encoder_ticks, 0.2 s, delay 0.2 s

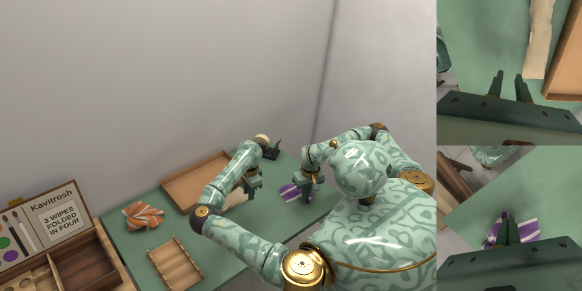R joints 99 41 -87 125 122 -112 140, 424 -138 49, 0 1 -100, 33 94 1, 2. L joints 102 22 -80 95 130 -123 15, 527 67 102, 0 -1 -100, 99 -17 0, 26. Torso joints 200. Base. Camera -165 651 1087, 64 -42 -64, -58 -82 -4
3169,2511,1060,3473,3432,777,3644,2,3204,2298,1143,3126,3528,653,2221,26,200,0,0,2048

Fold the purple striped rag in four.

3164,2553,1084,3514,3461,747,3470,0,3202,2271,1137,3120,3521,660,2224,26,200,0,0,2048
